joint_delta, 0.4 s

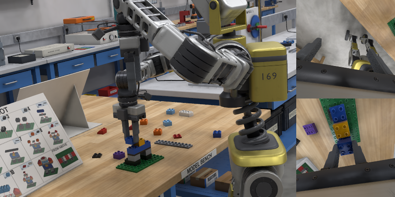R joints 75 29 -85 108 -103 92 22, 388 -69 107, 0 0 -100, -83 55 0, 30. L joints 127 69 -88 117 -59 115 -124, 311 291 380, 0 0 -100, 0 -100 0, 110. Torso joints 476. Base. Camera 144 1558 628, 10 -97 -23, -99 -9 -8

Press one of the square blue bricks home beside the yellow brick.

R492499493497488491498471 B500500500
